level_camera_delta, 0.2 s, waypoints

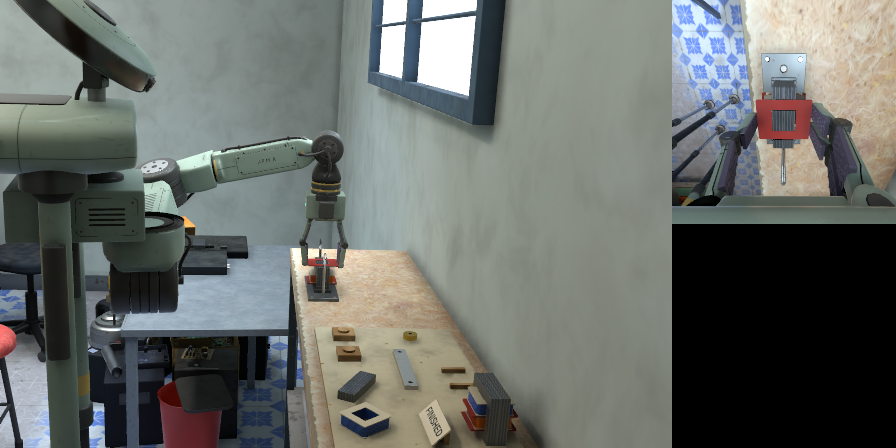R -7 457 1604, 0 100 0, 100 0 9, 65. Base. Camera 531, 1 23 97, 100 -5 0

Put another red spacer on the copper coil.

R500506500500500500497 B500500500
